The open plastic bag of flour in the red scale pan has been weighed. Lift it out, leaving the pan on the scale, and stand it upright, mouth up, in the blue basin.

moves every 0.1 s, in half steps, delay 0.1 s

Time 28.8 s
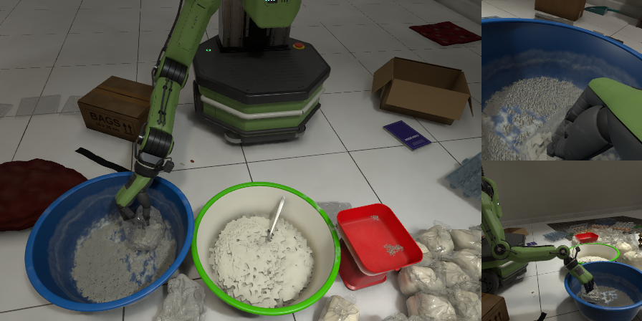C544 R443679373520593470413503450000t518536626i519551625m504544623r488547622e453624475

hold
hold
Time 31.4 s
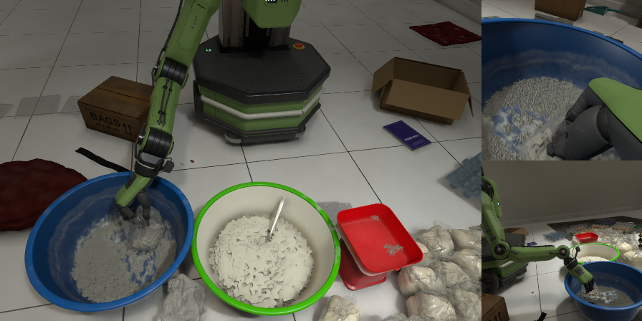C544 R443679373520593470413503450000t519536626i519551625m504544623r488547622e453624475

hold
hold
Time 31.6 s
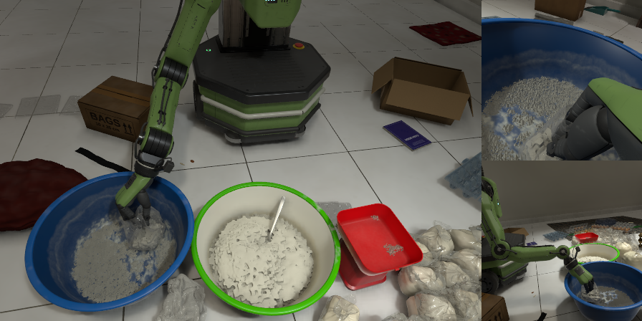C544 R443679373520593470413503450000t519536626i519551625m504544623r488547622e453624475

hold
hold
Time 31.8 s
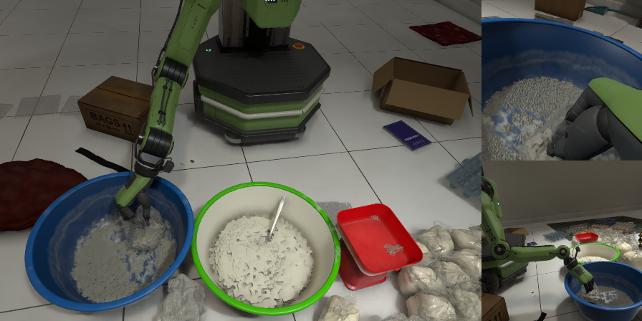C544 R443679373520593470413503450000t519536626i519551625m504544623r488547622e453624475

hold
hold
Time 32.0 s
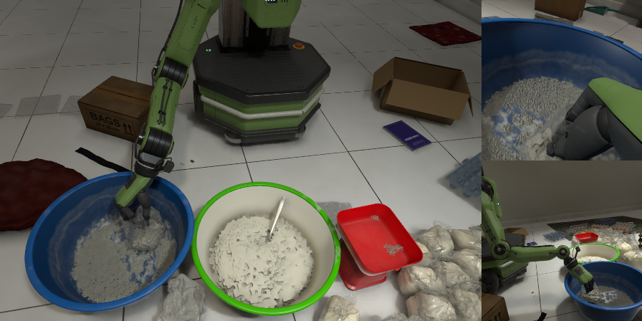C544 R443679373520593470413503450000t519536626i519551625m504544623r488547622e453624475

hold
hold
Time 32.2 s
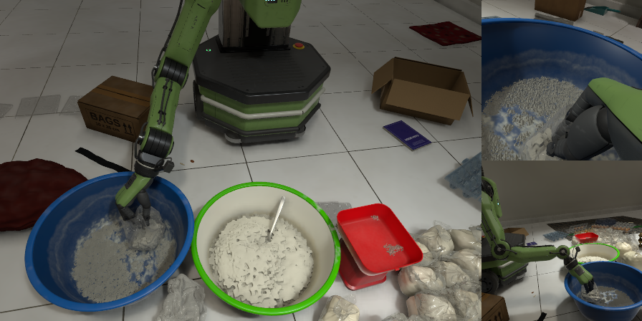C544 R443679373520593470413503450000t519536626i519551625m504544623r488547622e453624475

hold
hold
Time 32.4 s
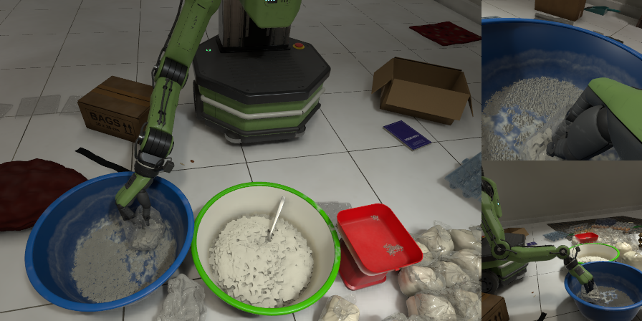C544 R443679373520593470413503450000t519536626i519551625m504544623r488547622e453624475

hold
hold
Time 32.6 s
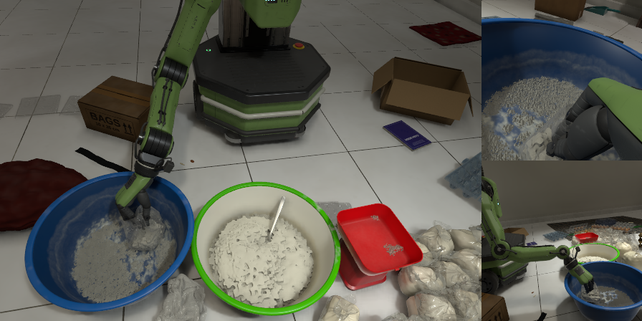C544 R443679373520593470413503450000t519536626i519551625m504544623r488547622e453624475

hold
hold
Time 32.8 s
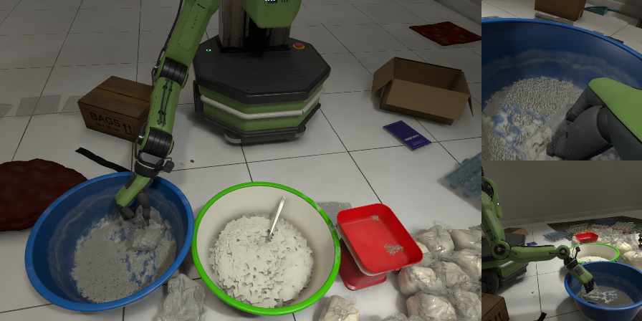C544 R443679373520593470413503450000t519536626i519551625m504544623r488547622e453624475

hold
hold
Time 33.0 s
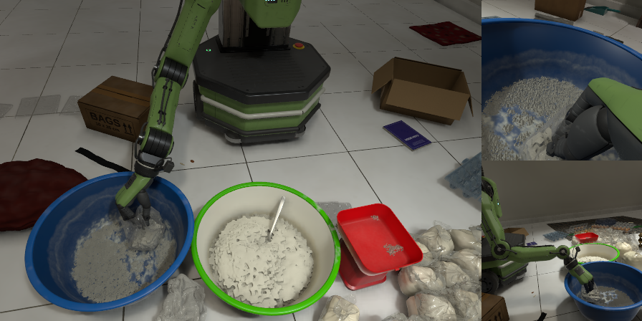C544 R443679373520593470413503450000t519536626i519551625m504544623r488547622e453624475

hold
hold
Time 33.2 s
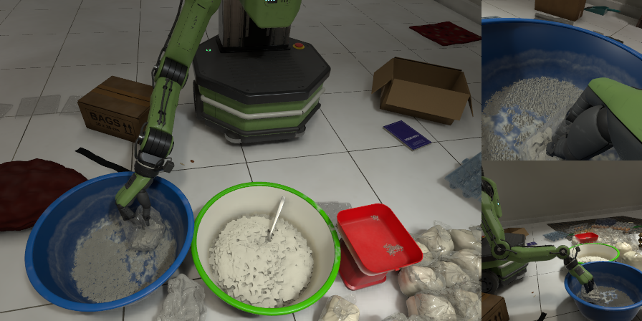C544 R443679373520593470413503450000t519536626i519551625m504544623r488547622e453624475

hold
hold
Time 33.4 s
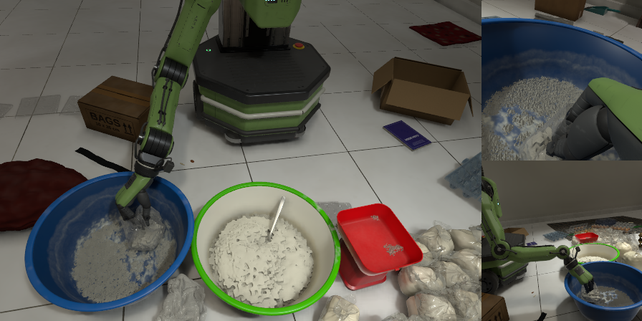C544 R443679373520593470413503450000t519536626i519551625m504544623r488547622e453624475

hold
hold
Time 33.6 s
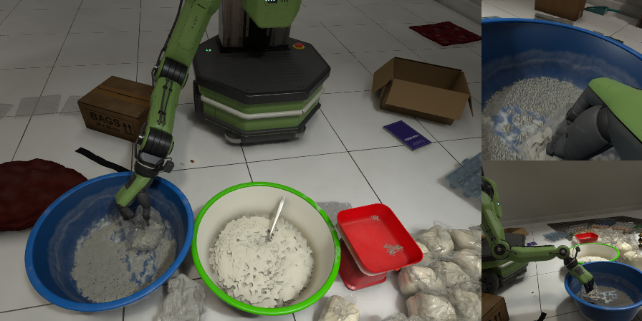C544 R443679373520593470413503450000t520536626i519551625m504544623r488547622e453624475

Rt498521492i501488495m500503501r499504501
Rt496497501i502512503m499525507r498521505
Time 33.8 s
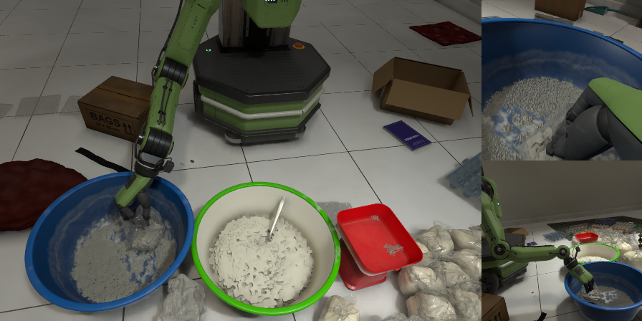C544 R443679373520593470413503450000t520536626i519551625m504544623r488547622e453624475

Rt495465501i503537503m499547506r498543504
Rt496450498i502550499m500556501r498549500
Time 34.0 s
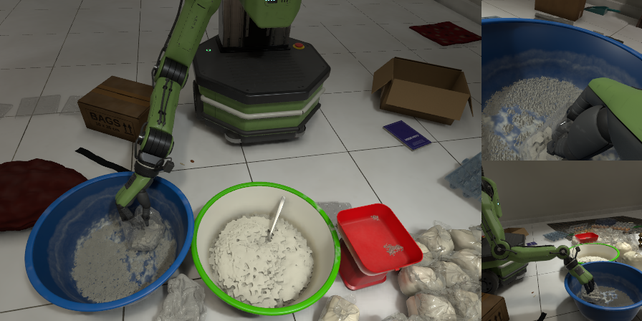C544 R443679373520593470413503450004t518537625i520556627m504557627r486559625e453624475

Ri501540497r501534497
Ri500523495r503516497
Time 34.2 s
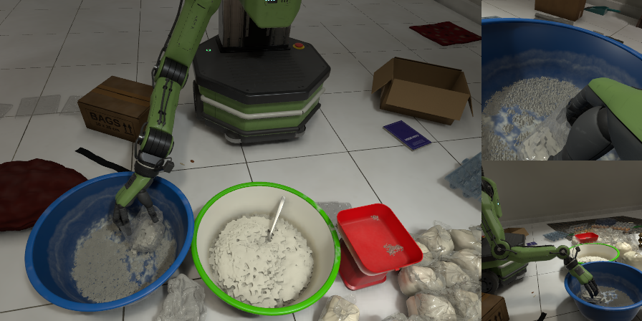C544 R443679373520593470413503450077t515501626i521591628m504595628r485593626e453624475

Rm500506498r502510497
hold
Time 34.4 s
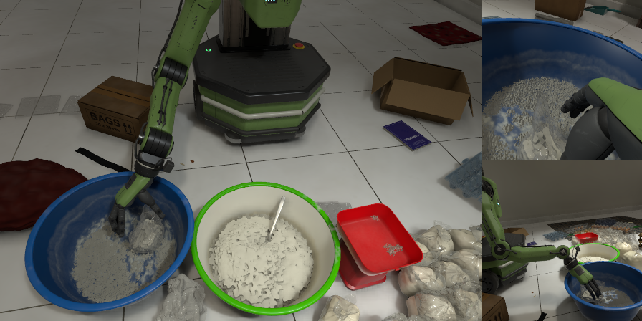C544 R443679373520593470413503450096t515489623i521604625m504605626r487601624e453624475

hold
hold
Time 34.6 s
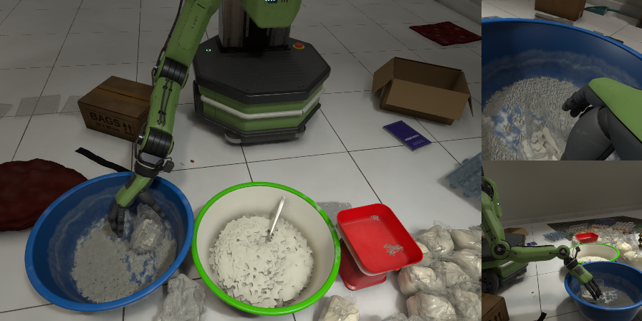C544 R443679373520593470413503450096t515488623i521606624m504606625r487606622e453624475

hold
hold
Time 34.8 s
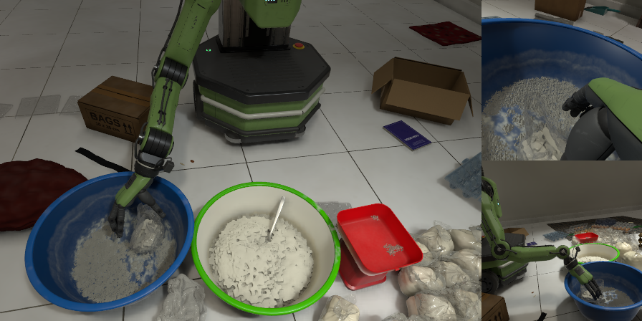C544 R443679373520593470413503450096t515488623i521606624m504606625r487607622e453624475

hold
R500498500
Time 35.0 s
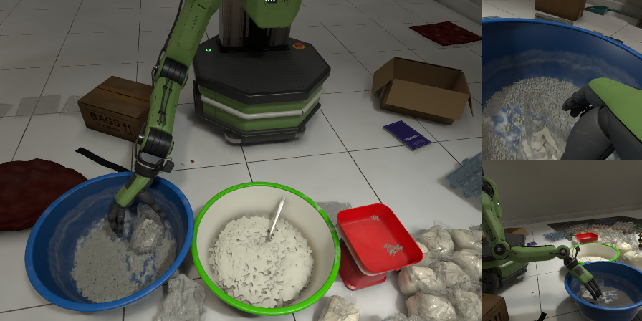C544 R443679373520593470413503450096t515488623i521606624m504606625r487607622e453624475

hold
R500496500
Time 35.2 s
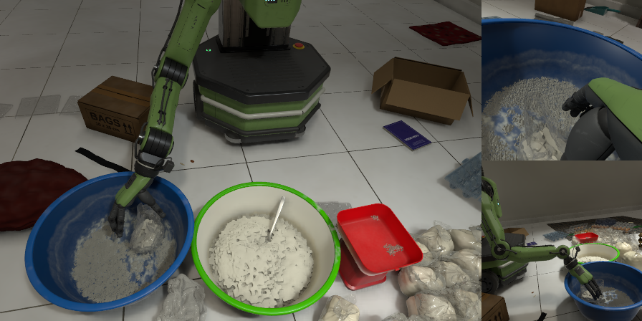C544 R443678373520593470413503450096t515488623i521606624m504606625r487607622e453624475

R500492500500502500500
R498482502500504500500
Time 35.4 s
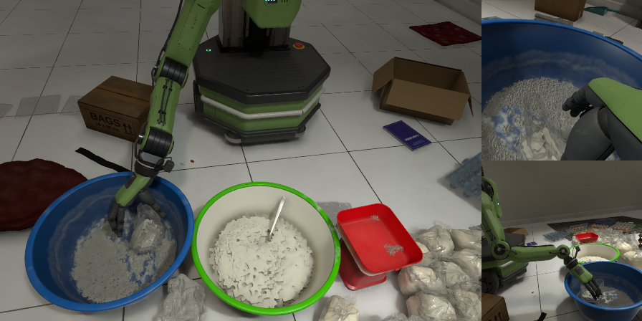C544 R443678373520593470413503450096t515488623i521606624m504606625r487607622e453624475

R498470506500506500500
R498458508500510500500
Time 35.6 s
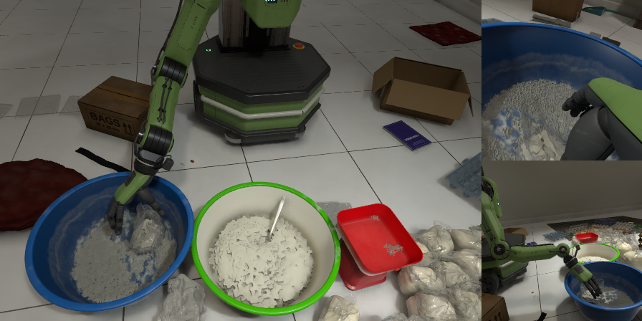C544 R443676374520593470413503451096t515488623i521606624m504606625r487607622e452624475

R496446508500510502500
R495432510498508504500
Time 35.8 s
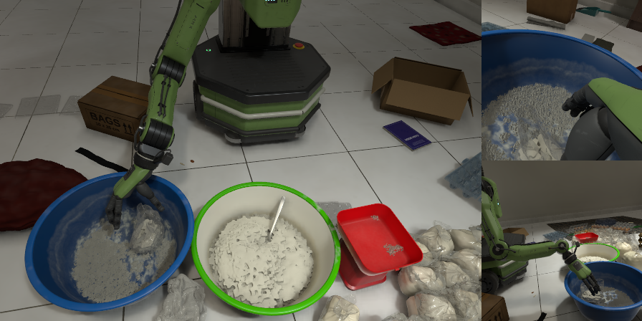C544 R442672375519593469411503454096t515488623i521606624m504606625r487607622e451624475

R497432510496500508500
R497442510495488512500
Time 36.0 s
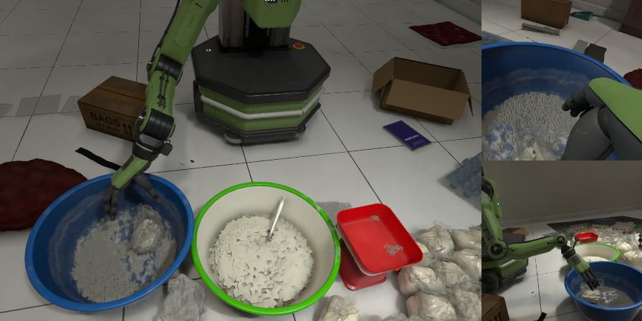C544 R442665376517593468410501457096t515488623i521606624m504606625r487607622e448623476

R497454510493482516500
R498456508491478517500
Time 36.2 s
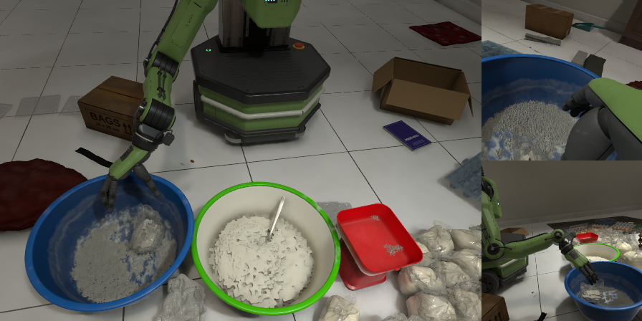C544 R441657377513593466412495452096t515488623i521606624m504606625r487607622e445622478

R498458506491478515500
R500460506491482513500
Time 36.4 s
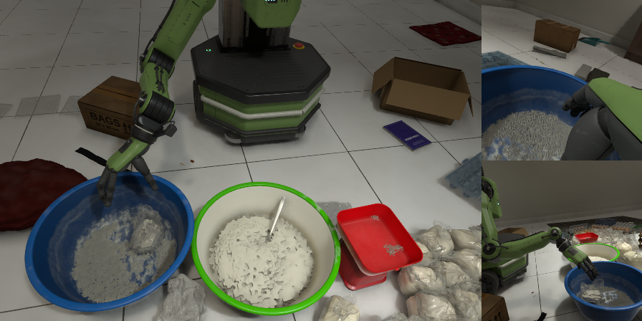C544 R440653377510593464416489447096t515488623i521606624m504606625r487607622e441620481

R500462506491484511500
R498464508491486511500
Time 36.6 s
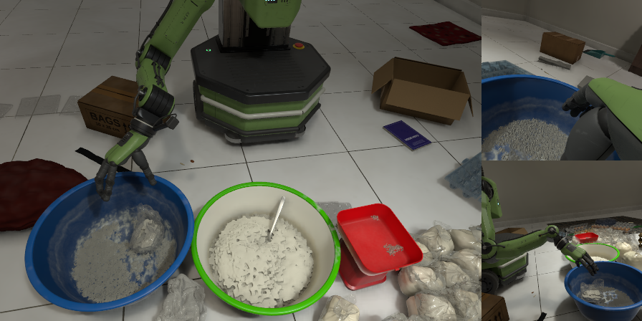C544 R440647378507592461422481441096t515488623i521606624m504606625r487607622e438619483

R498464508491488509500
R498458508494496508500
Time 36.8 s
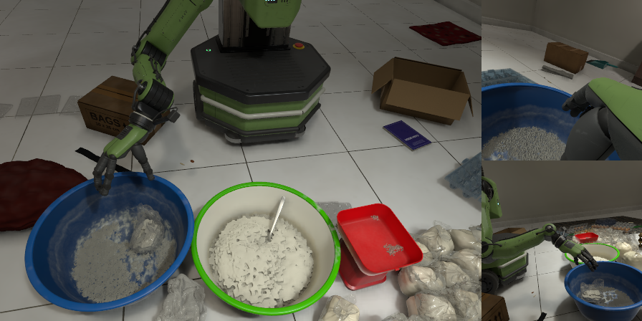C544 R440643379505591458426476438096t515488623i521606624m504606625r487607622e435617485

R498464506496500506500
R500482502
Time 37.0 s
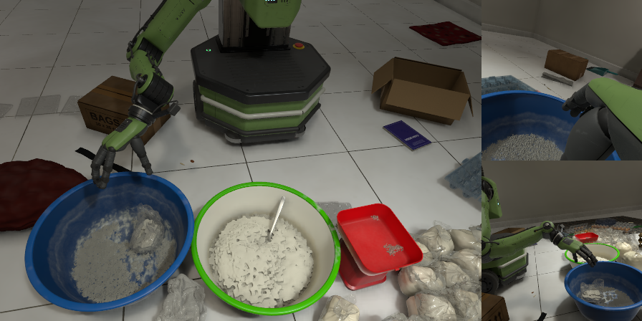C544 R439639380503590456427472438096t515488623i521606624m504606625r487607622e432614486

R500496500
hold
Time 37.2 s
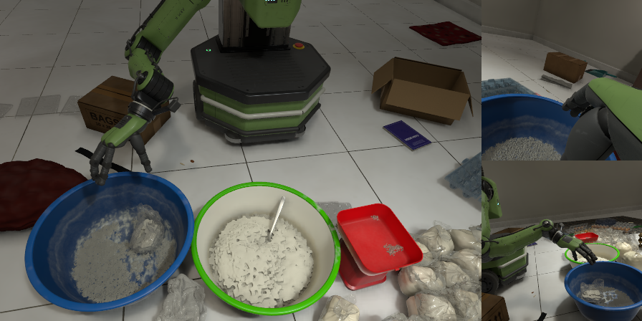C544 R439637380503590456427472438096t515488623i521606624m504606625r487607622e430613486

hold
hold
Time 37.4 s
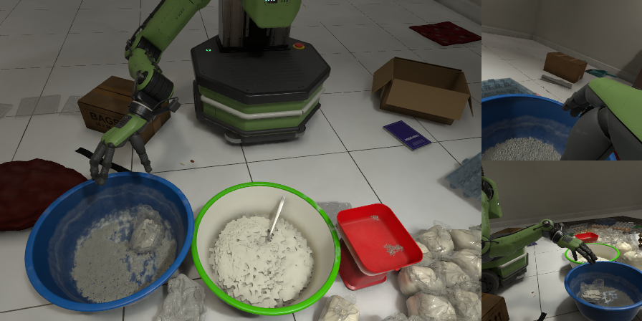C544 R439637380503590456427472438096t515488623i521606624m504606625r487607622e431613486

hold
hold
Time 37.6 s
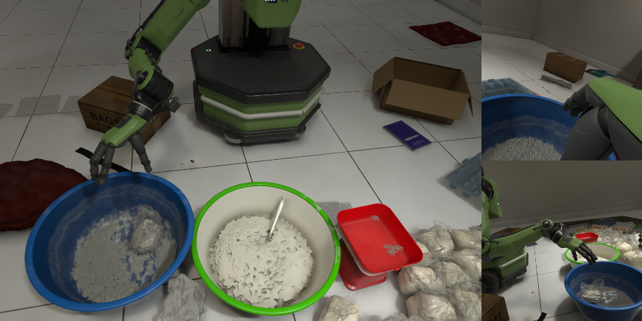C544 R439637380503590456427472438096t515488623i521606624m504606625r487607622e431613486

hold
hold
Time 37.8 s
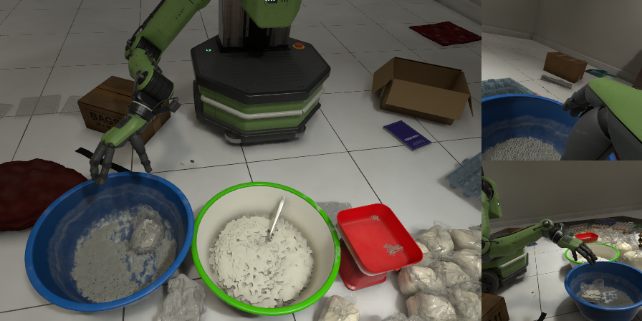C544 R439637380503590456427472438096t515488623i521606624m504606625r487607622e431613486

done
